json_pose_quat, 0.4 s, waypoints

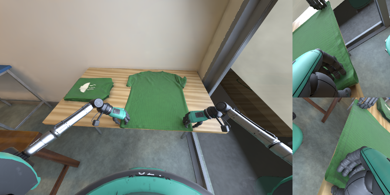R 399 -267 817, 0 0 -100, 8 100 0, 29, tips 15 25 124, 21 69 125, 4 68 125, -12 70 121, -27 71 109. L 400 181 816, 0 1 -100, -10 100 0, 28, tips 15 -25 124, 21 -68 126, 4 -68 125, -12 -68 122, -28 -70 109. Base. Head 3 46. Camera 94 4 1411, 67 4 -74, 5 -100 0
{"right": {"position": [0.399, -0.267, 0.817], "rotation": [0.000, -0.038, -0.999, 0.002], "gripper": 0.029, "thumb": [0.015, 0.025, 0.124], "index": [0.021, 0.069, 0.125], "middle": [0.004, 0.068, 0.125], "ring": [-0.012, 0.070, 0.121], "little": [-0.027, 0.071, 0.109]}, "left": {"position": [0.400, 0.181, 0.816], "rotation": [0.002, -0.049, 0.999, 0.002], "gripper": 0.028, "thumb": [0.015, -0.025, 0.124], "index": [0.021, -0.068, 0.126], "middle": [0.004, -0.068, 0.125], "ring": [-0.012, -0.068, 0.122], "little": [-0.028, -0.070, 0.109]}, "base": [0.000, 0.000, 0.000], "head": [0.051, 0.798]}

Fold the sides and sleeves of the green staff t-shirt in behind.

{"right": {"rotation": [-0.001, -0.042, -0.999, 0.002], "gripper": 0.017, "thumb": [0.015, 0.030, 0.124], "index": [0.021, 0.063, 0.125], "middle": [0.004, 0.060, 0.126], "ring": [-0.012, 0.063, 0.121], "little": [-0.028, 0.063, 0.109]}, "left": {"position": [0.400, 0.182, 0.816], "rotation": [0.001, -0.050, 0.999, 0.005], "gripper": 0.014, "thumb": [0.015, -0.031, 0.124], "index": [0.021, -0.058, 0.125], "middle": [0.004, -0.060, 0.125], "ring": [-0.012, -0.060, 0.122], "little": [-0.028, -0.062, 0.109]}}
